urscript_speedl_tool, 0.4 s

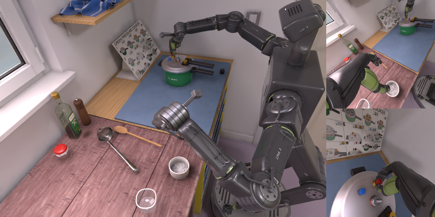R 16 692 1294, -4 100 0, -20 0 98, 11, tips 14 33 124, 24 59 125, 6 60 125, -10 43 56, -22 42 51. L -3 593 557, 26 94 21, 63 0 -78, 74, tips 15 -2 124, 23 -91 125, 6 -91 125, -10 -40 66, -21 -39 59. Base. Camera 877, -5 67 74, 100 7 0

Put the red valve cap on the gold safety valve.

speedl(in_tool([0.000, 0.000, 0.000, 0.00, 0.00, 0.00]), a=5) # right
rq_move(228) # right
set_thumb([-0.001, -0.033, 0.010]) # right
set_index([0.003, 0.017, 0.005]) # right
set_middle([0.002, 0.016, 0.006]) # right
set_ring([0.000, 0.000, 0.000]) # right
set_little([0.000, 0.000, 0.000]) # right
speedl(in_tool([0.000, 0.000, 0.000, 0.00, 0.00, 0.00]), a=5) # left
rq_move(57) # left
set_thumb([0.000, 0.000, 0.000]) # left
set_index([0.000, 0.000, 0.000]) # left
set_middle([0.000, 0.000, 0.000]) # left
set_ring([0.000, 0.000, 0.000]) # left
set_little([0.000, 0.000, 0.000]) # left
set_base([0.000, 0.000, 0.000])
